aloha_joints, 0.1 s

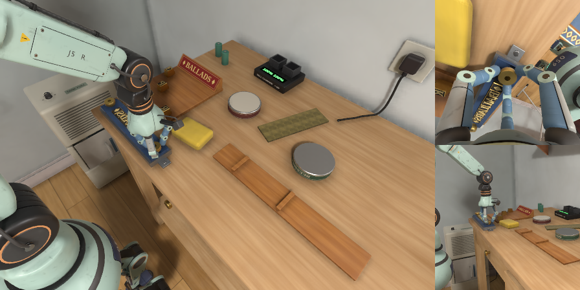R joints -8 -6 131 -2 46 -170, 305 44 1036, 1 0 -100, -100 2 -1, 32, tips 0 -23 147, 20 12 147, -22 12 147. Torso joints 277. Base. Camera 139 -393 1577, 43 46 -78, 73 -68 0
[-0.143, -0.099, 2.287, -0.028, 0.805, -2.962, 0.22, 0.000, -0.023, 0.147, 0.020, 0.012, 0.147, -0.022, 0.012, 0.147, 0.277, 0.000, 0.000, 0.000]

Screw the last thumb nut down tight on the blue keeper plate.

[-0.142, -0.098, 2.287, -0.028, 0.804, -2.965, 0.11, 0.000, -0.016, 0.145, 0.015, 0.009, 0.145, -0.013, 0.008, 0.145, 0.277, 0.000, 0.000, 0.000]
